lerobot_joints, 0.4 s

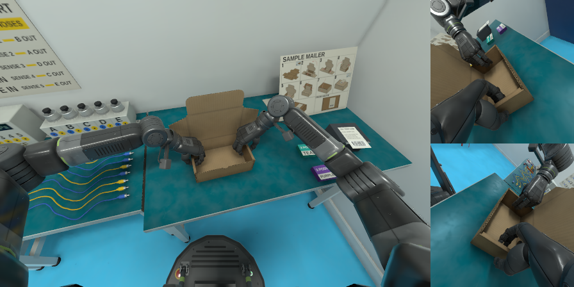R joints 57 31 -50 84 85 -86 -64, 485 -126 48, 3 -6 -100, -21 97 -7, 25, tips 15 27 125, 24 67 125, 6 67 125, -10 40 65, -21 39 60. L joints 74 45 -87 108 78 -49 -12, 431 83 42, 1 5 -100, -28 96 4, 6, tips 14 -34 123, 23 -55 123, 6 -55 123, -10 -43 54, -23 -42 51. Torso joints 240. Base. Head 0 47. Camera 111 1 572, 62 0 -79, 0 -100 0
{"right_j1.pos": 56.7, "right_j2.pos": 31.1, "right_j3.pos": -49.6, "right_j4.pos": 83.5, "right_j5.pos": 84.8, "right_j6.pos": -86.3, "right_j7.pos": -63.5, "right_grip.pos": 26, "right_thumb_x.pos": 14.7, "right_thumb_y.pos": 26.9, "right_thumb_z.pos": 124.5, "right_index_x.pos": 23.6, "right_index_y.pos": 66.7, "right_index_z.pos": 125.3, "right_middle_x.pos": 5.8, "right_middle_y.pos": 67.0, "right_middle_z.pos": 124.8, "right_ring_x.pos": -9.9, "right_ring_y.pos": 39.9, "right_ring_z.pos": 65.4, "right_little_x.pos": -21.1, "right_little_y.pos": 38.7, "right_little_z.pos": 59.7, "left_j1.pos": 74.2, "left_j2.pos": 44.6, "left_j3.pos": -86.8, "left_j4.pos": 107.9, "left_j5.pos": 78.1, "left_j6.pos": -49.5, "left_j7.pos": -12.5, "left_grip.pos": 6, "left_thumb_x.pos": 14.2, "left_thumb_y.pos": -34.2, "left_thumb_z.pos": 123.2, "left_index_x.pos": 22.6, "left_index_y.pos": -55.2, "left_index_z.pos": 123.4, "left_middle_x.pos": 6.3, "left_middle_y.pos": -55.4, "left_middle_z.pos": 123.5, "left_ring_x.pos": -10.4, "left_ring_y.pos": -43.1, "left_ring_z.pos": 53.6, "left_little_x.pos": -22.5, "left_little_y.pos": -42.2, "left_little_z.pos": 50.8, "t1.pos": 240.4, "forward.pos": 0.0, "left.pos": 0.0, "turn_left.pos": 0.0, "pan.pos": 0.0, "tilt.pos": 47.0}

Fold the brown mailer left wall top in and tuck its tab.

{"right_j1.pos": 56.3, "right_j2.pos": 30.9, "right_j3.pos": -50.2, "right_j4.pos": 82.4, "right_j5.pos": 84.7, "right_j6.pos": -86.8, "right_j7.pos": -63.8, "right_grip.pos": 26, "right_thumb_x.pos": 14.8, "right_thumb_y.pos": 27.0, "right_thumb_z.pos": 124.5, "right_index_x.pos": 23.7, "right_index_y.pos": 66.9, "right_index_z.pos": 125.3, "right_middle_x.pos": 5.9, "right_middle_y.pos": 67.0, "right_middle_z.pos": 124.8, "right_ring_x.pos": -10.5, "right_ring_y.pos": 41.4, "right_ring_z.pos": 74.0, "right_little_x.pos": -20.7, "right_little_y.pos": 38.7, "right_little_z.pos": 59.7, "left_j1.pos": 74.0, "left_j2.pos": 42.9, "left_j3.pos": -88.1, "left_j4.pos": 106.2, "left_j5.pos": 77.4, "left_j6.pos": -51.4, "left_j7.pos": -11.7, "left_grip.pos": 0, "left_thumb_x.pos": 15.7, "left_thumb_y.pos": -40.4, "left_thumb_z.pos": 121.5, "left_index_x.pos": 22.1, "left_index_y.pos": -53.9, "left_index_z.pos": 123.2, "left_middle_x.pos": 6.0, "left_middle_y.pos": -53.4, "left_middle_z.pos": 122.8, "left_ring_x.pos": -10.6, "left_ring_y.pos": -43.1, "left_ring_z.pos": 55.7, "left_little_x.pos": -22.0, "left_little_y.pos": -42.2, "left_little_z.pos": 51.1, "t1.pos": 238.9, "forward.pos": 0.0, "left.pos": 0.0, "turn_left.pos": 0.0, "pan.pos": 0.0, "tilt.pos": 47.0}
